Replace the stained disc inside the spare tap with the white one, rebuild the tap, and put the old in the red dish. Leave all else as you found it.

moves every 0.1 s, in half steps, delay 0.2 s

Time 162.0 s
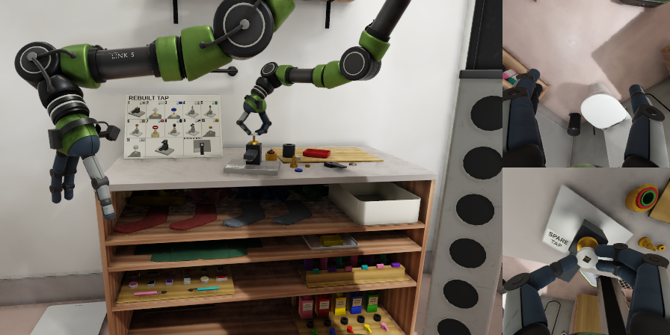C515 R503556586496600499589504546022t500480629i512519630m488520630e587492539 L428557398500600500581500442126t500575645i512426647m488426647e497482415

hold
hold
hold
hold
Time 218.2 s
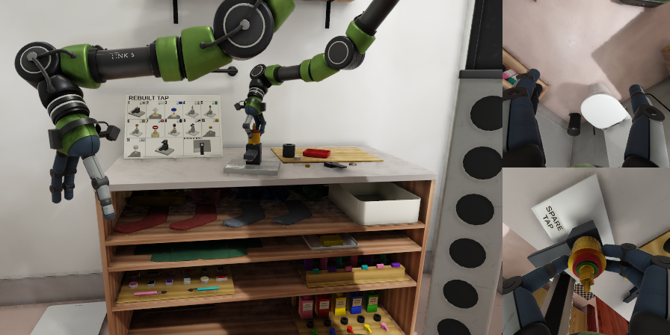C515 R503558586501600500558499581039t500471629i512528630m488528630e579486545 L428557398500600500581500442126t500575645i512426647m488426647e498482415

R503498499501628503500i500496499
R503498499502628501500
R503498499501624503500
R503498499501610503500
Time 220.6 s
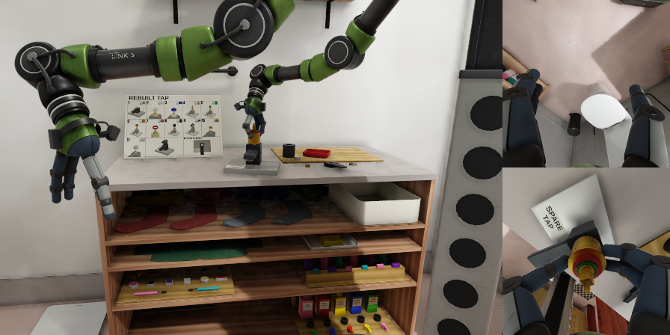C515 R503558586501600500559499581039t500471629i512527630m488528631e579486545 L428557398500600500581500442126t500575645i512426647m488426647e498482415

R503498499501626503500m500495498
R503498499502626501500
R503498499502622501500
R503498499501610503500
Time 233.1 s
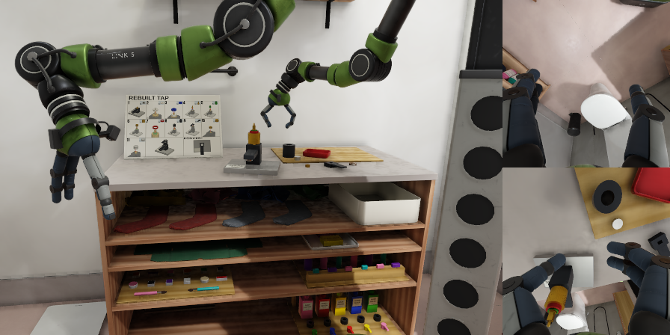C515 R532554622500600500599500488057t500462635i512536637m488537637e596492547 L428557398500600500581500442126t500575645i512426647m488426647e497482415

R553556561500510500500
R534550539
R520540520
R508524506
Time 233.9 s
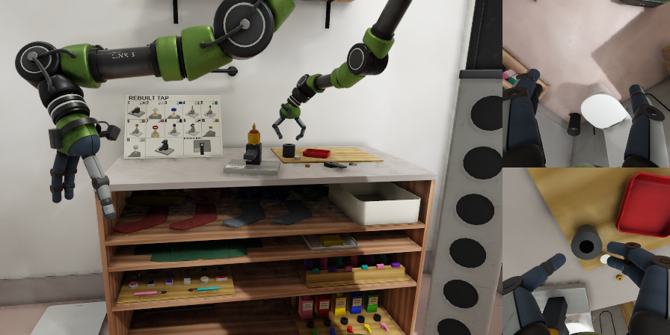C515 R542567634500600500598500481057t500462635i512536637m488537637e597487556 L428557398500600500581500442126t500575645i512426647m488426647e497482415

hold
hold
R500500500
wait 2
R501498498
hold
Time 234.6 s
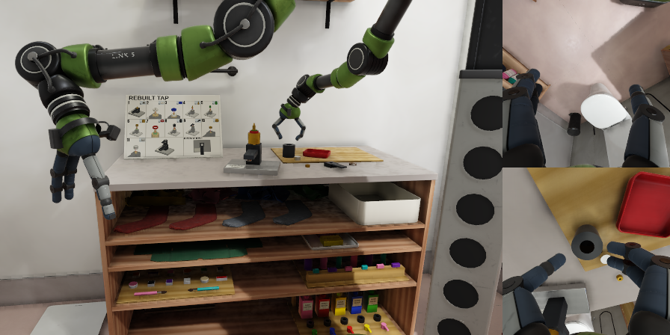C515 R542567634500600500598500481057t500462635i512536637m488537637e597487557 L428557398500600500581500442126t500575645i512426647m488426647e497482415

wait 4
R503508499
R503518499
R503532499
R503542499
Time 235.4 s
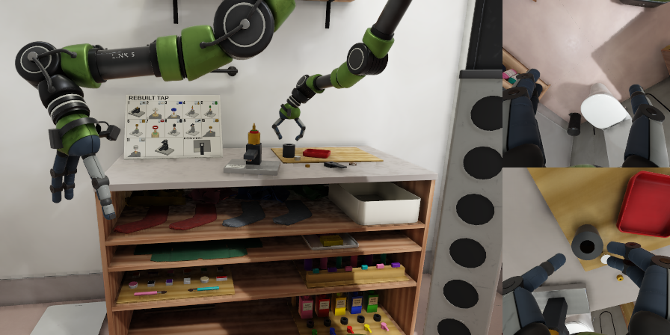C515 R542568634500600500598500482057t500462635i512536637m488537637e597487557 L428557398500600500581500442126t500575645i512426647m488426647e497482415

R504544501
R504542501
R503532499
R503522499t500504494i500496494m500496494
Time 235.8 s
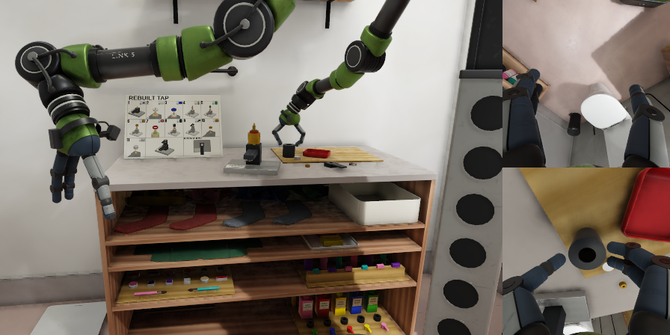C515 R542575634500600500598500481057t500462635i512536637m488537637e595484560 L428557398500600500581500442126t500575645i512426647m488426647e497482415

R502512497t500505495m500495494
R501506498t500505496i500496495m500495495
Rt500500501i500496498m500501500
Rt500502499i500499500m500499500
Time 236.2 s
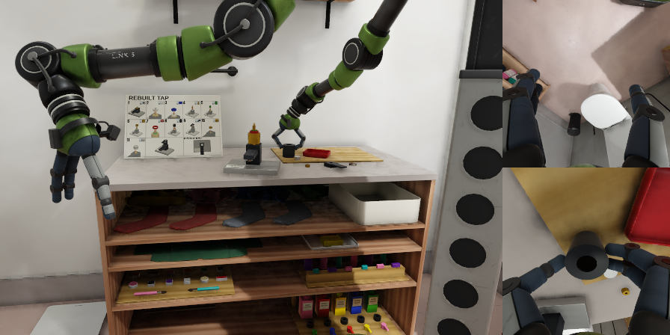C515 R542579634500600500598500481049t500466631i512532631m488533631e594483562 L428557398500600500581500442126t500575645i512426647m488426647e497482415

Rt500506498i500497500m500496499
R504496498t500510496i500495499m500493498
R504490498i500494499
R504480498t500509497i500493498m500493498
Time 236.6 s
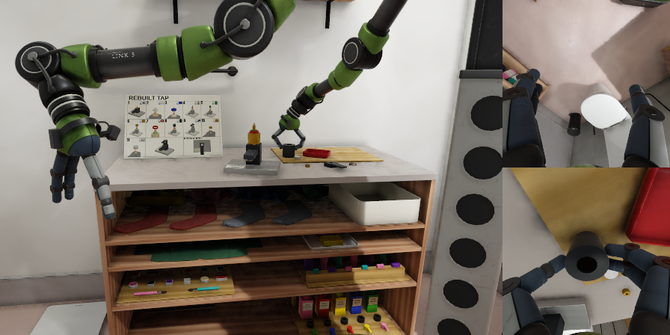C515 R542579635500600500598500481047t500468630i512532631m488532631e594482563 L428557398500600500581500442126t500575645i512426647m488426647e497482415

R501472498t500509496i500492497m500492497
R501468498
R501476498i500493497
hold
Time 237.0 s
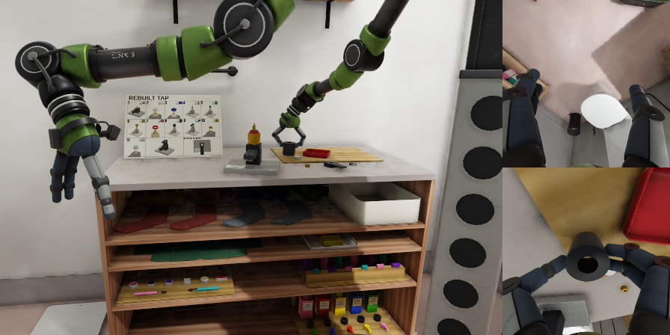C515 R542575634500600500598500481046t500468629i512531631m488532631e595484560 L428557398500600500581500442126t500575645i512426647m488426647e497482415

hold
hold
R501486498
R497472493
R485450476
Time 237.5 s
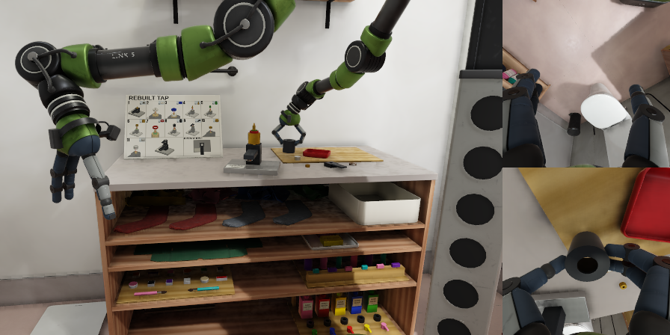C515 R542574634500600500598500482046t500468629i512531631m488532631e596485559 L428557398500600500581500442126t500575645i512426647m488426647e497482415

R469436456
R451424436
R439422422501500498500
R433422413
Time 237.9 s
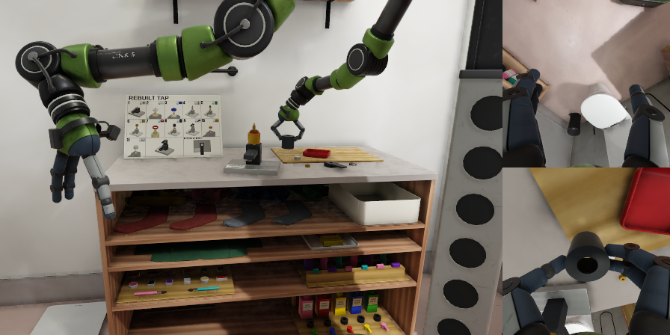C515 R539566630500600500598500482046t500468629i512531631m488532631e597490552 L428557398500600500581500442126t500575645i512426647m488426647e497482415

R430422411
R430422411
R430422411498500499500
R430422411
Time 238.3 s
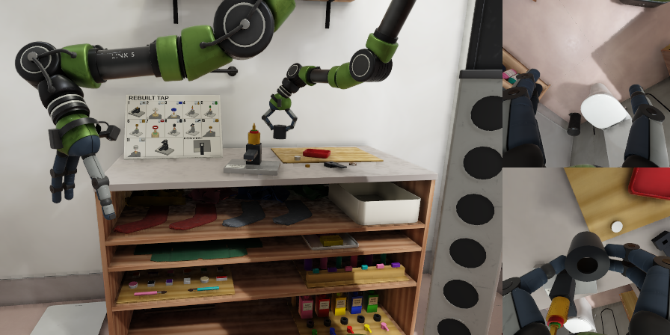C515 R526551614501600501598499481046t500468629i512531631m488532631e596494542 L428557398500600500581500442126t500575645i512426647m488426647e497482415

R431424412
R431424412
R433428413498500499500
R437442420
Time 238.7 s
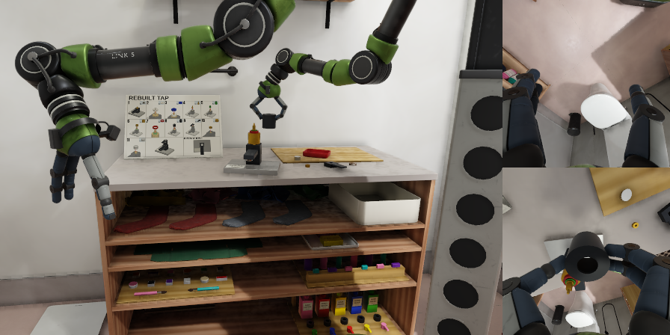C515 R515540601501600501598499481046t500468629i512531631m488532631e593495536 L428557398500600500581500442126t500575645i512426647m488426647e497482415

R447462432
R464490452500500500500
R482510473
R495514489500500500500
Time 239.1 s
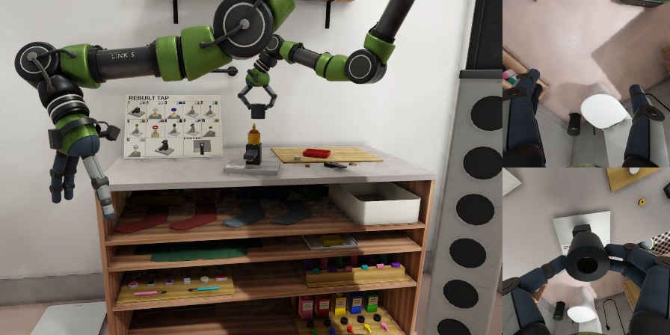C515 R505531588502600500598498481046t500468629i512531631m488532631e589494534 L427557398500600500581500442126t500575645i512426647m488426647e497482415

hold
R503502499
hold
hold
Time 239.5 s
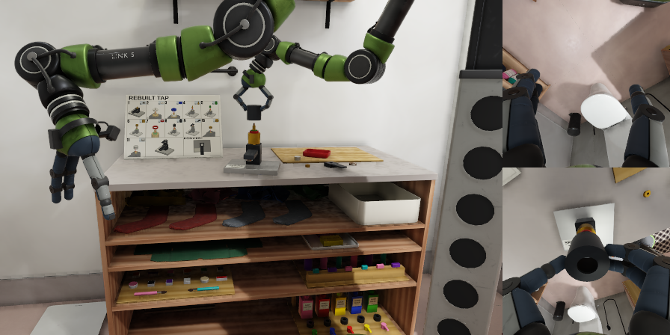C515 R503533586502600500598498481046t500468629i512531631m488532631e589494533 L428557398500600500581500442126t500575645i512426647m488426647e497482415

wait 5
Rt500508497i500493498m500492496
hold
hold
R503508502
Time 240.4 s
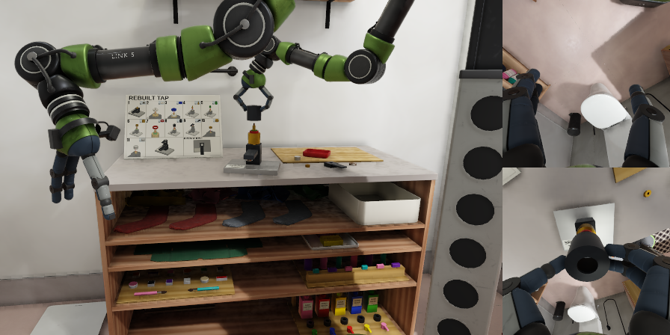C515 R503534586502600500598498481046t500468629i512531631m488532630e589494533 L428557398500600500581500442126t500575645i512426647m488426647e497482415

R505518503497500501500
R506532502
R504540501
R504544501
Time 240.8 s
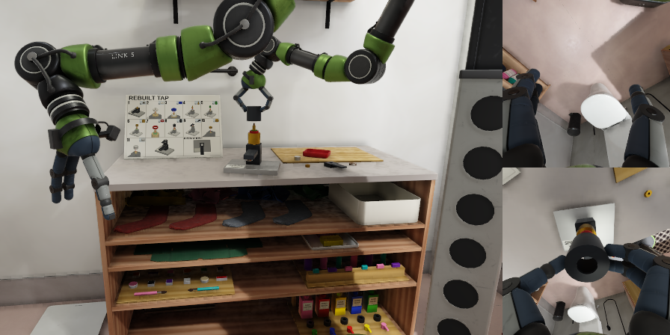C515 R503535586502600500598498481046t500468629i512531630m488532630e589494533 L428557398500600500581500442126t500575645i512426647m488426647e497482415

R503546499
R503546499
R503546499
R502546501
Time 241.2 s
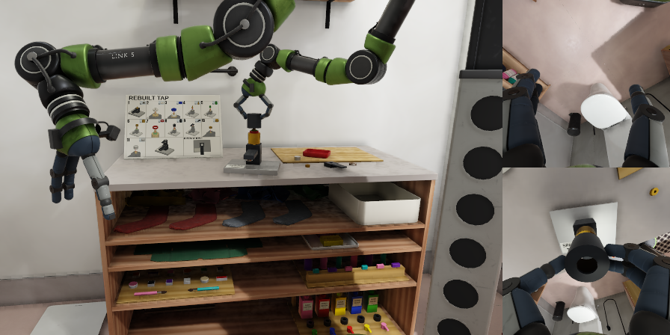C515 R503544586502600499598498482046t500468629i512531630m488532630e590495532 L428557398500600500581500442126t500575645i512426647m488426647e497482415

R503544502
R504538501
R504528501
R503522499
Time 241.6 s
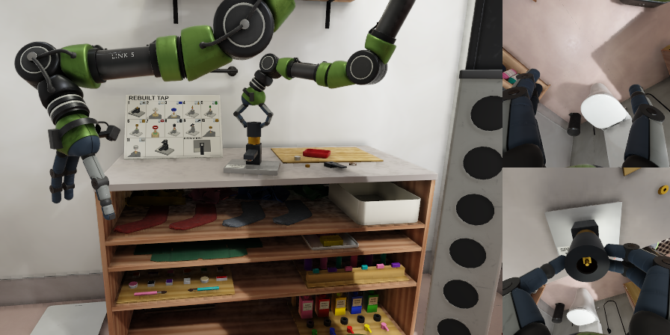C515 R503551586502600499598498481046t500468629i512531630m488532630e590495532 L428557398500600500581500442126t500575645i512426647m488426647e497482415

R503516499
R503510499
hold
hold
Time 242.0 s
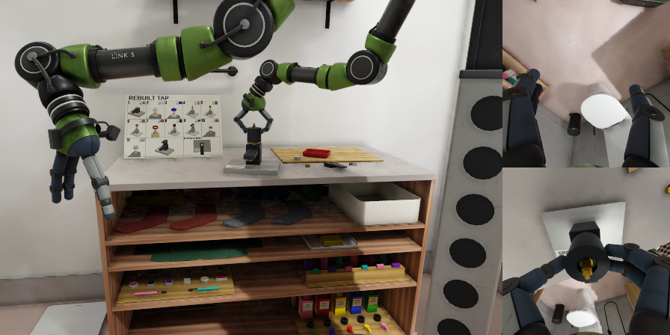C515 R504555586502600499598498481046t500468629i512531630m488532630e590495532 L428557398500600500581500442126t500575645i512426647m488426647e497482415

hold
hold
hold
R502498501
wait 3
